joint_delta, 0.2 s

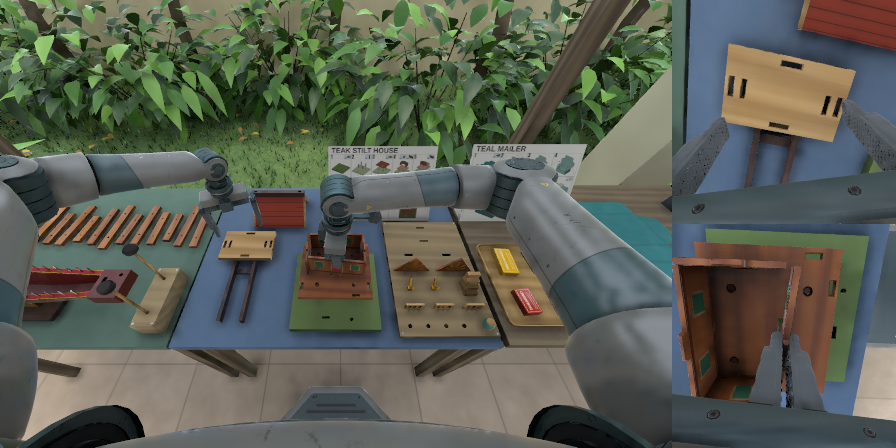R joints 76 18 -95 110 -106 86 9, 495 -2 948, 0 0 -100, -99 11 0, 5. L joints 84 43 -109 83 88 -67 61, 660 331 901, 0 0 -100, 34 -94 0, 128. Torso joints 830. Base. Head 0 50. Camera 134 1 1551, 64 0 -77, 0 -100 0

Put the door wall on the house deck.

R499494498491499498487495 B500500500
